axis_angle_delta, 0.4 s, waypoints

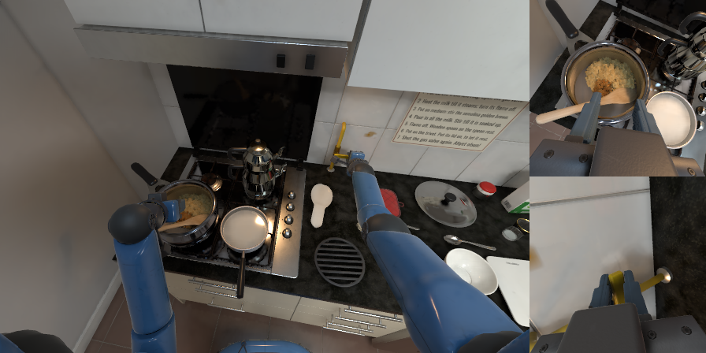R 829 -372 181, 85 -15 -50, -49 8 -87, 20. L 473 263 348, 66 6 -75, 9 -100 0, 46. Base. Head 0 50. Camera 108 0 911, 64 0 -77, 0 -100 0

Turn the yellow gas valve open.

right position: 0.2 0.4 2.2; rotation: -0.85 0.15 0.50 17.9; gripper: 0.0
left position: 0.0 0.1 0.0
base: 0.1 0.0 0.0
head: 0.2 -0.1
